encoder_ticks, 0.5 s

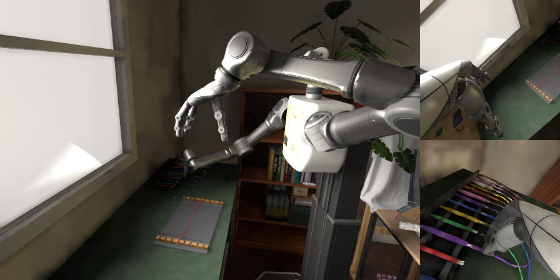R joints 27 36 -38 78 9 -97 137, 643 -456 22, 25 -5 -97, -20 -98 0, 0, tips 18 42 122, 20 58 123, 7 48 70, -11 46 61. L joints 55 112 -26 130 109 -65 27, 482 381 548, 0 0 -100, -94 34 0, 104, tips 9 10 133, 25 -112 135, 6 -113 135, -11 -113 131. Torso joints 828. Base. Camera 451 1007 718, 2 -96 -29, -100 -3 2
2358,2458,1615,2938,2151,943,3601,0,18,42,122,20,58,123,7,48,70,-11,46,61,2678,3321,1751,3531,3286,1310,2353,104,9,10,133,25,-112,135,6,-113,135,-11,-113,131,828,0,0,2048

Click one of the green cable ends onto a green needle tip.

2365,2456,1614,2927,2152,947,3599,0,20,47,120,20,53,121,7,48,70,-11,45,62,2678,3321,1751,3531,3286,1310,2353,104,9,10,133,25,-112,135,6,-113,135,-11,-113,131,828,0,0,2048
